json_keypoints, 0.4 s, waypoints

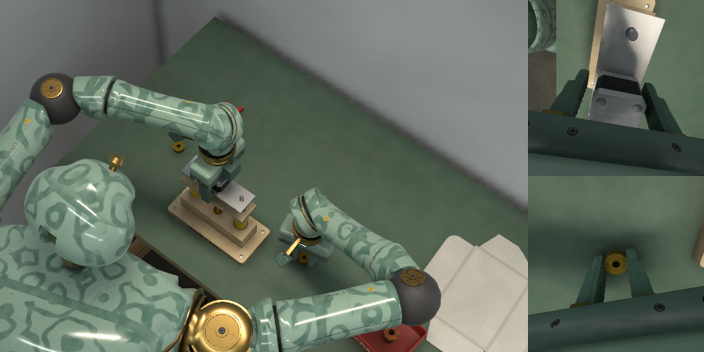R 411 -308 18, 0 -1 -100, 14 99 -1, 25. L 437 -108 172, 0 0 -100, 94 -33 0, 64. Base. Camera -310 -382 1578, 49 12 -86, 31 -95 4
{"right": {"points": [411.2, -307.7, 137.9, 408.3, -330.8, 18.0, 414.7, -286.1, 17.7]}, "left": {"points": [437.4, -107.7, 292.0, 476.9, -121.9, 172.0, 398.0, -94.0, 171.9]}, "base": [0.0, 0.0, 0.000]}

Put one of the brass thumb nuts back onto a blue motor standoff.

{"right": {"points": [411.3, -280.8, 223.8, 411.5, -291.4, 103.9, 412.2, -270.9, 103.8]}, "left": {"points": [445.0, -99.5, 386.0, 486.0, -109.0, 266.1, 404.4, -90.7, 265.9]}, "base": [0.0, -0.1, 0.000]}
